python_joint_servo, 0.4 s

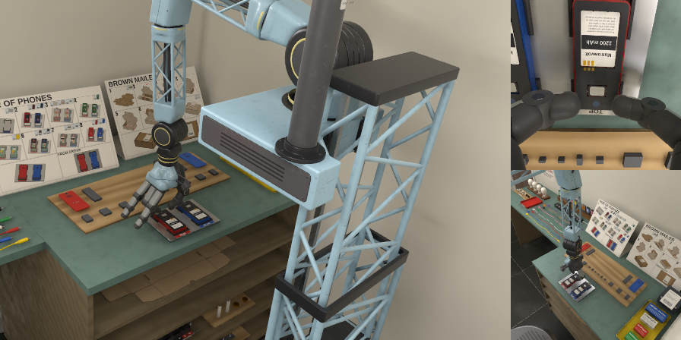R joints 0 77 -2 108 -20 -5 -68, 566 -11 43, 1 0 -100, 3 100 0, 29, tips 0 -27 158, 30 118 163, 0 25 160, -30 124 157. Torso joints 848. Camera -554 894 1022, 57 -67 -49, -70 -70 13
arm.servo_j([-0.002, 1.336, -0.027, 1.881, -0.351, -0.088, -1.193])
arm.gripper.move(0.029)
arm.move_thumb(0.000, -0.027, 0.158)
arm.move_index(0.030, 0.118, 0.163)
arm.move_middle(0.000, 0.025, 0.160)
arm.move_ring(-0.030, 0.124, 0.157)
torso.move(0.848)

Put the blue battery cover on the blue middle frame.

arm.servo_j([0.159, 1.301, 0.028, 1.802, -0.443, 0.034, -1.256])
arm.gripper.move(0.048)
arm.move_thumb(0.000, -0.036, 0.159)
arm.move_index(0.030, 0.121, 0.160)
arm.move_middle(0.000, 0.034, 0.160)
